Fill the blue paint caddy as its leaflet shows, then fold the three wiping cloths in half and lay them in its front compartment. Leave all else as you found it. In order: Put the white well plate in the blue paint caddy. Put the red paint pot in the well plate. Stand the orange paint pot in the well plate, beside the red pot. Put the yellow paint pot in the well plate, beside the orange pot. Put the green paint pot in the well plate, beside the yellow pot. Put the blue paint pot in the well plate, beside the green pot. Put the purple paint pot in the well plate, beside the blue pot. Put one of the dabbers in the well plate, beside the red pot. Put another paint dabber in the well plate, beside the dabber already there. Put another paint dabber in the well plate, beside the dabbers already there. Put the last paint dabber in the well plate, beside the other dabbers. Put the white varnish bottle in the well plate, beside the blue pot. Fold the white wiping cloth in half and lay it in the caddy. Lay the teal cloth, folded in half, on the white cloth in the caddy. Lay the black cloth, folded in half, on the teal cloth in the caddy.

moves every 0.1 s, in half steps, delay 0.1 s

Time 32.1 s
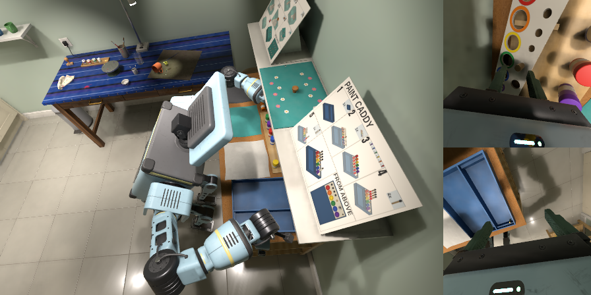C557 R512726293500600500489500401110e442667261 L569766458547588495412547500042e486715513

Le500534498
Le500538496
Le500532496
Le501536494
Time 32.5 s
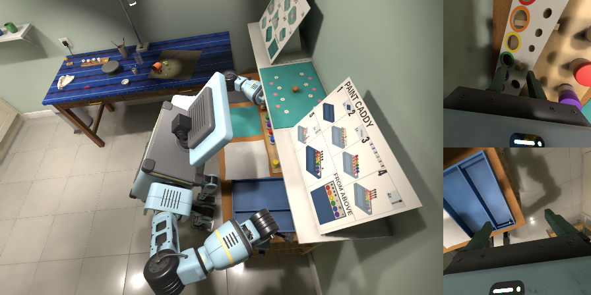C557 R512726293500600500489500401110e442667261 L569766458547588495412547500042e486723512

Le501540492
Le501536492
Le501534492
Le501530492
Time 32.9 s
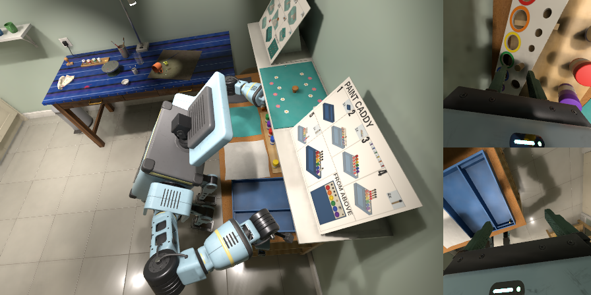C557 R512727293499600500489500401110e442667261 L569766458547588495412547500042e486730511

hold
hold
hold
L502502498502502504497
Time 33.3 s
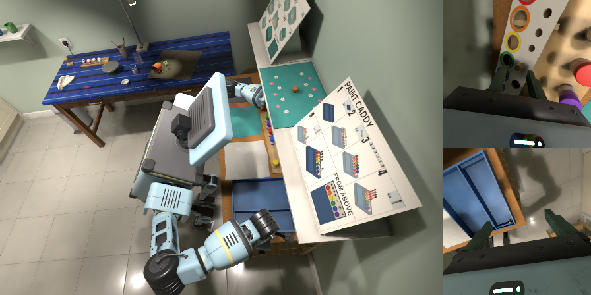C557 R512726293500600500489500401110e442667261 L569766458547588495412547500042e486734510

L502504498501502508500
L502506498501500512500
L504508498503500516500
L504512496502500520500
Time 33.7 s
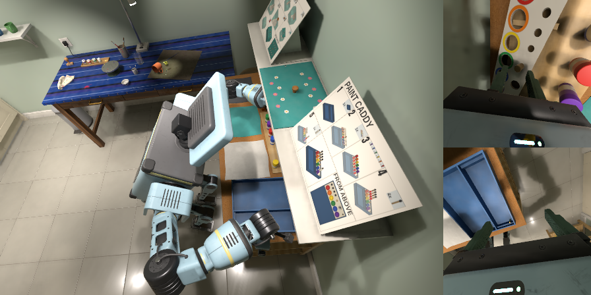C557 R512726293500600500489500401110e442667261 L569767458543590495410543501039e488734508

L507514495502500522496
L507514495504500524500
L505514494504500526500
L504512496504500526500
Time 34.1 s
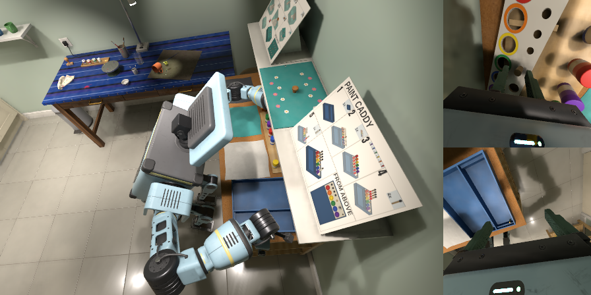C557 R512726293500600500489500401110e442667261 L571770457526596497404526502035e494734502

L502514496504500526496
L500512498504500522500
L498512500502500518500
L498508502501500512500
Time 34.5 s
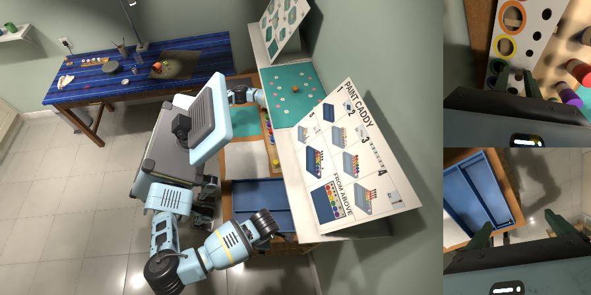C557 R512726293499600500489500401110e442667261 L571773456507600499400507503031e501733493

L498506500501500508500
L498504500501500506500
L500502500500500502500
L500500500
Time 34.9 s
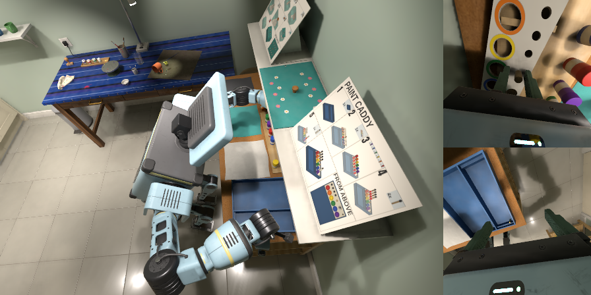C557 R512726293500600500489500401110e442667261 L571774456500600500400500503031e503733490

hold
L500500500500500500489
L498502500
L496502500500500500469
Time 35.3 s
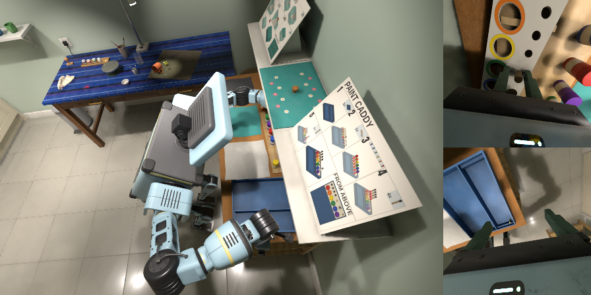C557 R512726293500600500489500401110e442667261 L571774456500600500400500503031e502733490

hold
hold
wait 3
L502496502500500498500
L502490502501500494500
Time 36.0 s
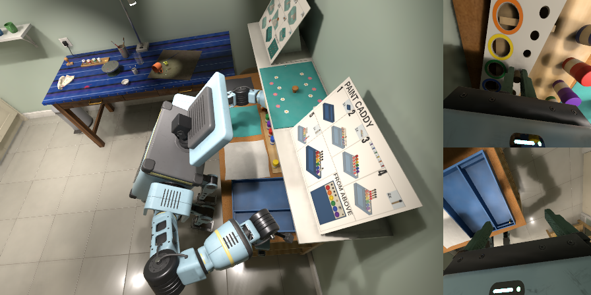C557 R512726293500600500489500401110e442667261 L570775456500600500400500503014e502733491

L504482502499500488500
L504478502497500484500
L502478502498500482500
L502480502498500478500
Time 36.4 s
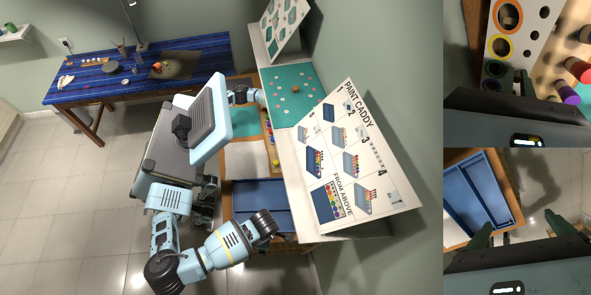C557 R512726293500600500489500401110e442667261 L571772457508600499400508503014e500732494

L502482502496500478500
L500482502496500478500
L500482500496500476500
L500482500496500476500
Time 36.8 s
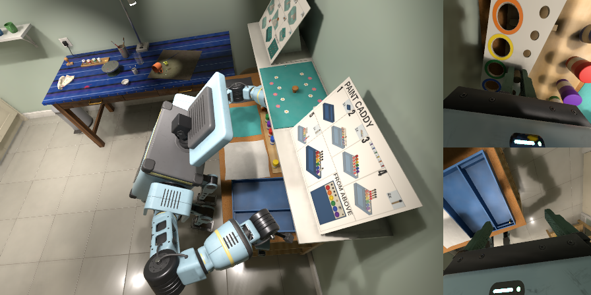C557 R512726293500600500489500401110e442667261 L571768457524597497403524502014e495733500

L500484500498500478500
L500482500498500478500
L500482500496500476500
L500482502496500476500e473494528
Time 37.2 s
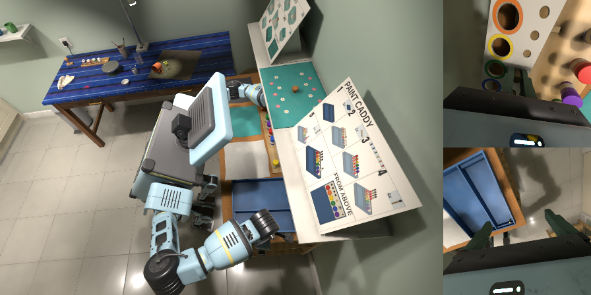C557 R512726293500600500489500401110e442667261 L571764457539592496408539502014e490734506

L500482502498500478500
L498484500498500478500
L496486500496500476500
L492484501496500476500
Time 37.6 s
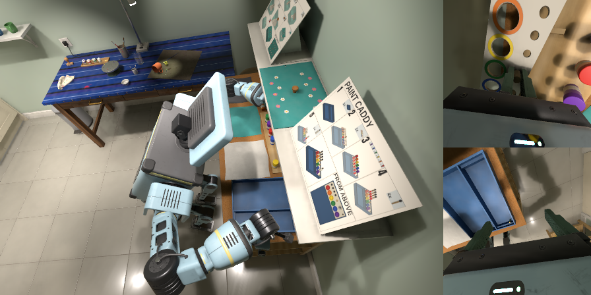C557 R512726293499600500489500401110e442667261 L571760457556583494417556501014e485733511

L480482502497500484500
L466482503499500492500
L454484502
L448488501
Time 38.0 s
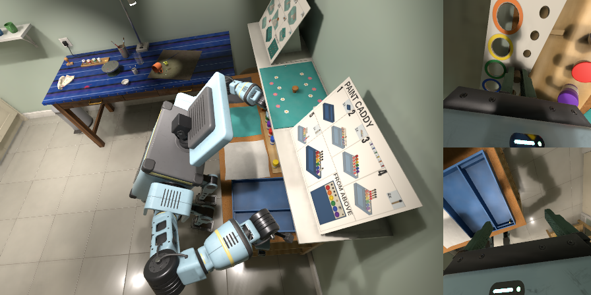C557 R512726293500600500489500401110e442667261 L567756458566575493425566499014e478732517

L444490501
L444492501
L446492501501500506500
L452492500501500512500
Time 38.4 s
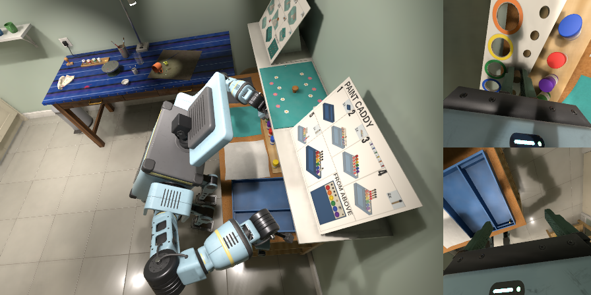C557 R512726293500600500489500401110e442667261 L555754458566574493425567499014e472729521

L456492500503500516500
L458494498502500520500
L458496498502500524500
L460494498502500524500
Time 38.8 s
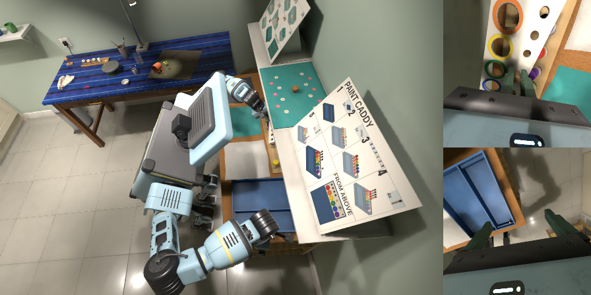C557 R512726293499600500489500401110e442667261 L545753458558581494418558500014e470727523

L464496499502502520500
L470496499502502518500
L478498498503500514500
L484498499501498510500
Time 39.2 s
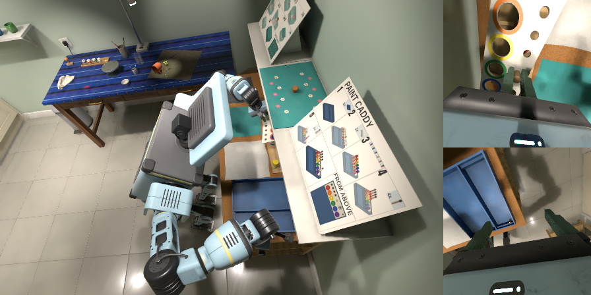C557 R512726293500600500489500401110e442667261 L537752458544590495410544502014e472726522

hold
hold
hold
B500500499
B497500491
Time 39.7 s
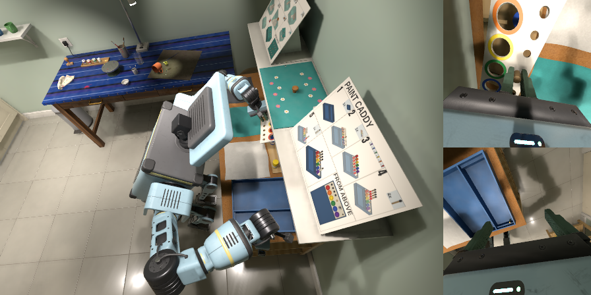C557 R512726293500600500489500401110e442667261 L535752458540591495408540501014e473726521

B492500477
B486500460
B481500447
B478500437
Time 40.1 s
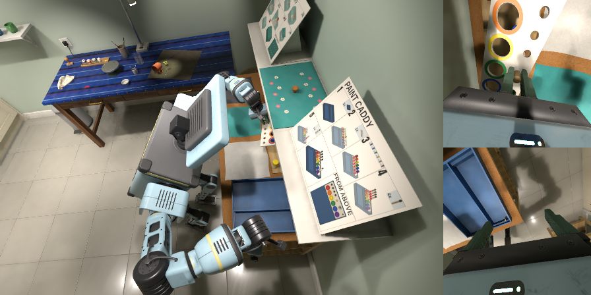C557 R506727288499600500484500401110e431667259 L536752452540592494409540505014e478726517

B476500431
B476501431
B477501436
B480501444
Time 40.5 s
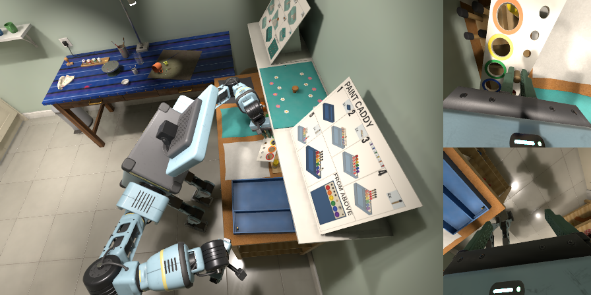C557 R471727271500600501463500407110e395667258 L536752424538592485412540525014e492726502

B485500457
B491500472
B497500488
hold
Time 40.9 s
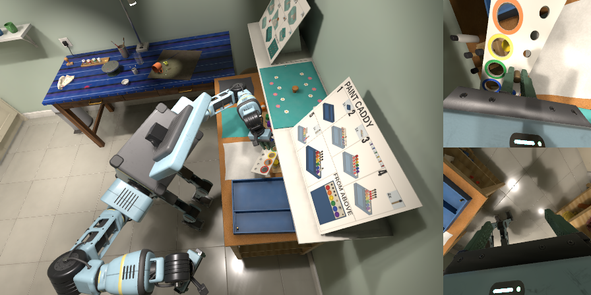C557 R448726264500600500451500413110e371667262 L532751407535591480416540536014e500726490

hold
hold
L498498501
hold
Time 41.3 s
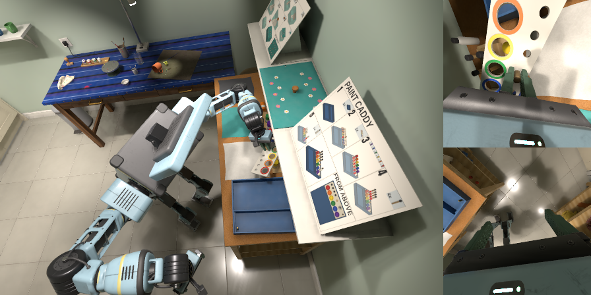C557 R448726264500600500451500413110e371667262 L533752407535591480416540537014e500726490

hold
hold
L498500494498496501500
L496500487499492503500
L493500479499488504500
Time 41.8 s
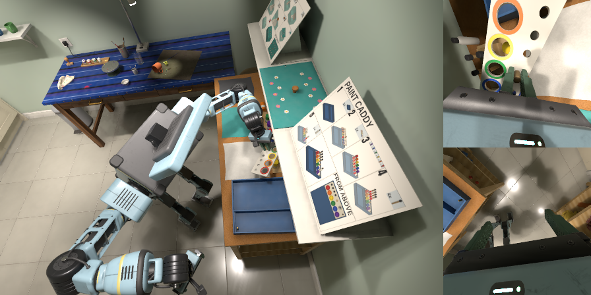C557 R448726264500600500451500413110e370667262 L533752407535591480416540536014e500726489

L492502473497484505500
L489502466495480506500
L489502459494476508500
L488500456494474508500
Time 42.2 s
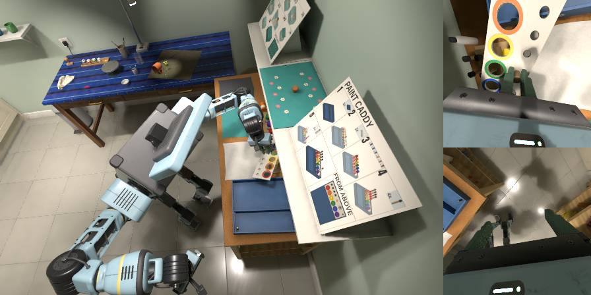C557 R448726264500600500451500413110e370667262 L531752402534592482411538527014e505728483

L488502456496474508500
L487502458496474508500e523498453
L487502458494474508500e520486456
L486500456494474508500e519482460
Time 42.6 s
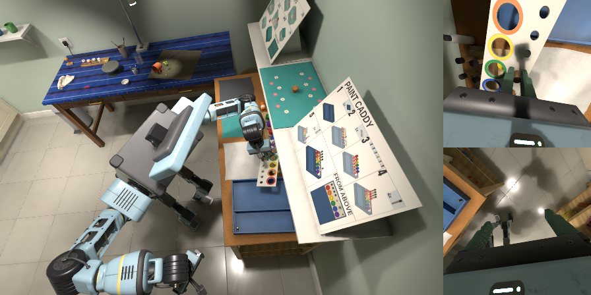C557 R448726264500600500451500413110e370667262 L528752391531594485406532505014e510730471

L486502456494474508500e518480457
L488502456494474508500e516480457
L486502456494474508500e514480460
L487500458494474508500e513486454
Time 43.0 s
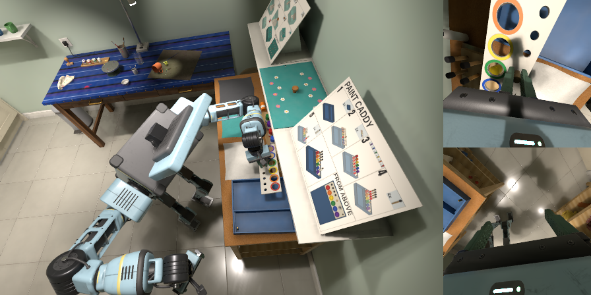C557 R448726264500600500451500413110e370667262 L525753382528595487405526485014e514726462

L487500458494474508500e511486455
L488502456494474508500e509482457
L488502456494476508500e507488456
L489502457494476508500e505496456
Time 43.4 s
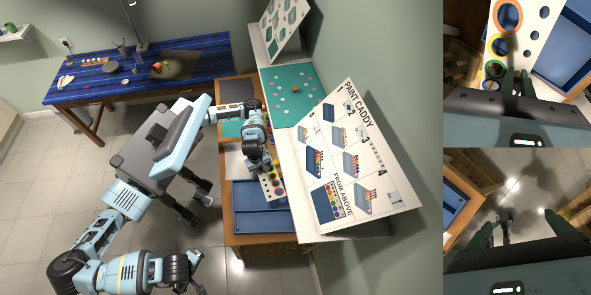C557 R448726264500600500451500413110e370667262 L522753373525596489408519465014e516723452

L490502457496474508500e505490456
L493504458498472507500e505480456
L494502462497472505500e503484455
L495502464497474505500e501496456
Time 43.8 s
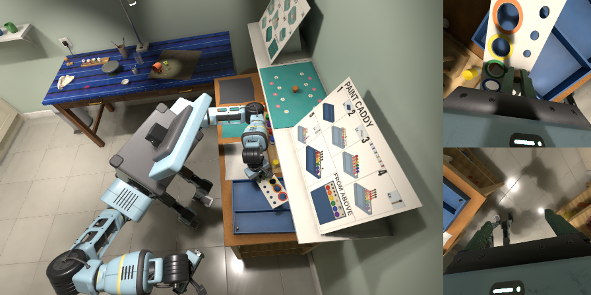C557 R448727264500600500451500413110e370667262 L520754363521597490416513448014e518720443

L495502464500474506500e499498458
L496504461500474506500e499488456
L496504461499474504500e497478459
L497504463499472504500e496484461
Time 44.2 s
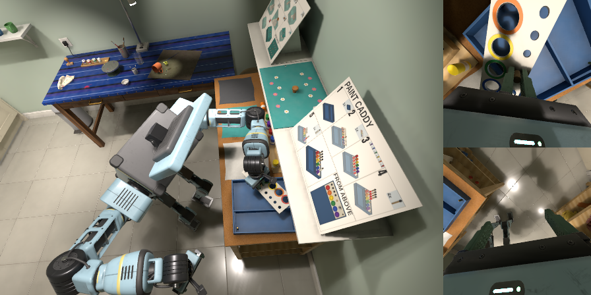C557 R448726264500600500451500413110e370667262 L519755355518598494427509432014e518718434

L499502463497472505500
L496504461498472507500
L496504461500474506500
L496502461500474506500
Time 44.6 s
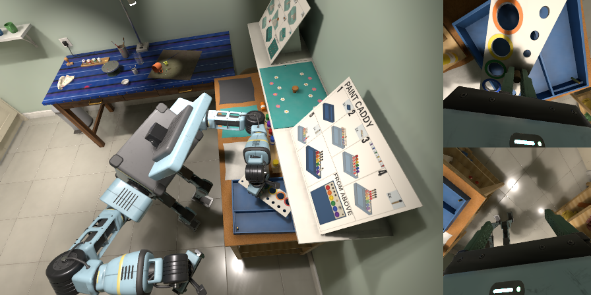C557 R448726264500600500451500413110e370667262 L519755348515599496441506420014e516717425

L496502461497474505500
L496504461497472505500
L497504463500472506500
L497504463500474506500
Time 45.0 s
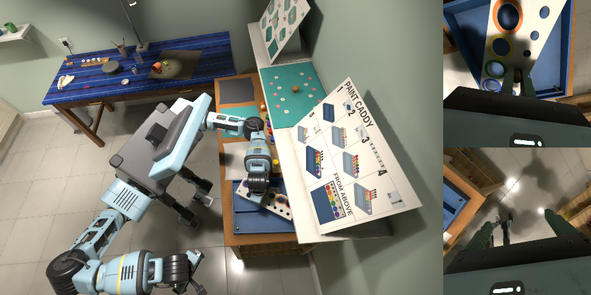C557 R448726264500600500451500413110e370667262 L518756339510599498461502408014e514717415

L496504461499474504500
L496504461499474504500
L496502461499472504500
L496502461498472507500
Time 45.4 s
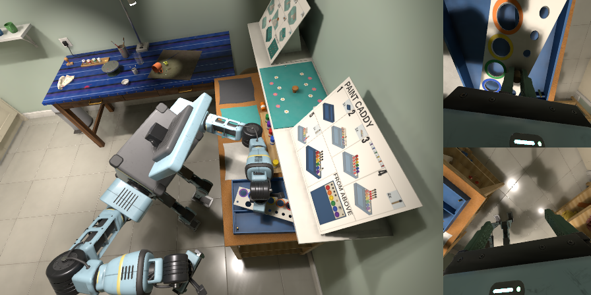C557 R448726264500600500451500413110e370667262 L517757332507600500477501403014e511718406

L496504461498474507500
L498508461499474504500e480494462
L498514461499474504500
L499522463499480503500
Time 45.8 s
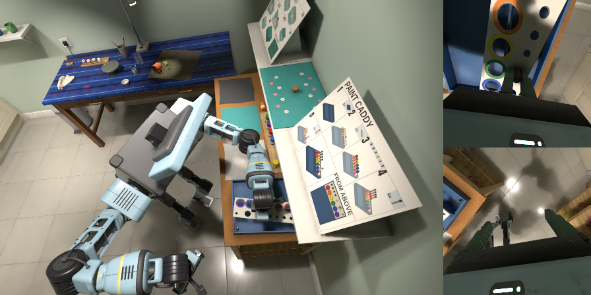C557 R448726264500600500451500413110e370667262 L516758323501600500497500400014e507717398

L501530464500488500500
L502528472499494498500
L500522481499496498500
L499512492
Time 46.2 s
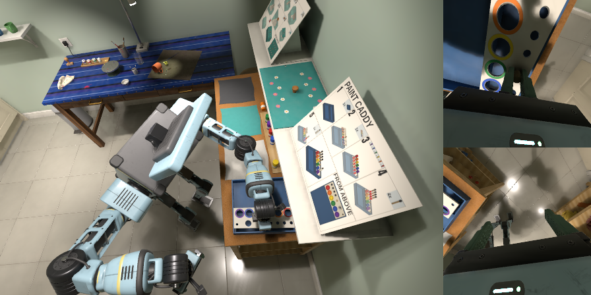C557 R448726264500600500451500413110e370667262 L516763316500600500510500401014e502719390

L501502496500498500500
L502498499
hold
hold
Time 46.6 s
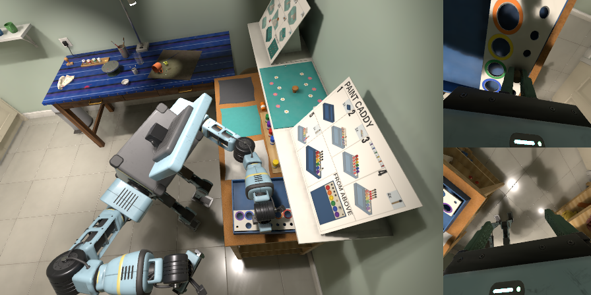C557 R448726264500600500451500413110e370667262 L516765314500600500512500401014e501720389

L500502500
L499506498
L501508497
L501508497
L499508498500498500500
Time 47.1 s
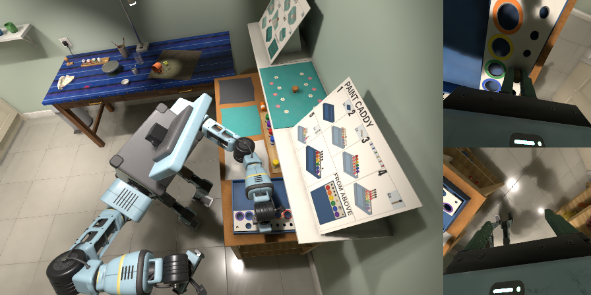C557 R448726264500600500451500413110e370667262 L516766314500600500512500401014e501720389

L500506500
L500504500
hold
hold
